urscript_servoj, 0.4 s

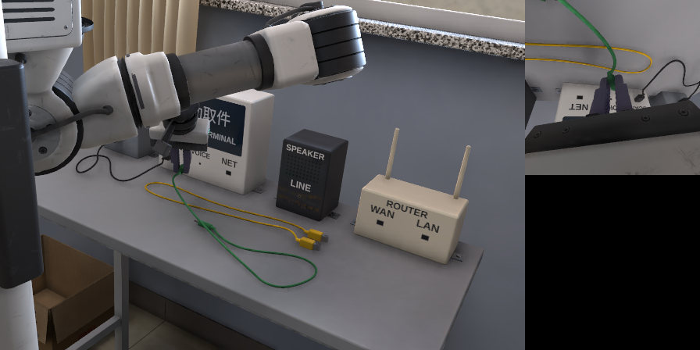R joints 35 106 -106 124 72 -53 59, 680 215 85, 33 26 -91, -61 79 0, 10. Torso joints 629. Camera -66 -548 531, 74 55 -39, 62 -78 10
servoj([0.6196, 1.8420, -1.8436, 2.1644, 1.2579, -0.9329, 1.0277])
rq_move(232)
set_torso([0.629])

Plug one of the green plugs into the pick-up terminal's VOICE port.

servoj([0.4311, 1.7968, -1.8653, 2.0182, 1.1947, -1.0910, 1.3916])
rq_move(255)
